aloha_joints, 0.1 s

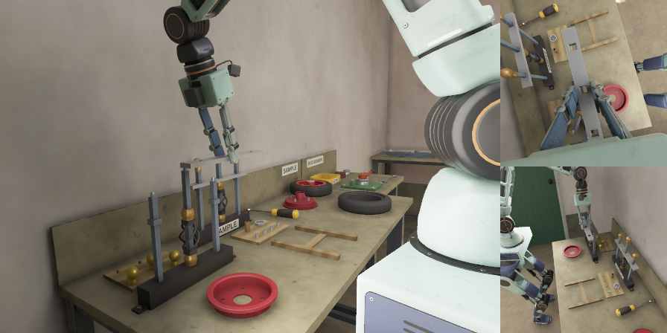R joints -36 22 -30 96 -11 64 91, 519 3 290, 6 -34 -94, -98 -19 0, 29. Torso joints 391. Base. Camera -63 459 369, 73 -67 -15, -68 -74 -3
[-0.625, 0.378, -0.532, 1.684, -0.186, 1.115, 1.586, 0.21, 0.391, 0.000, 0.000, 0.000]

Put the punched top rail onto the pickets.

[-0.682, 0.388, -0.508, 1.590, -0.182, 1.221, 1.639, 0.00, 0.391, 0.000, 0.000, 0.000]
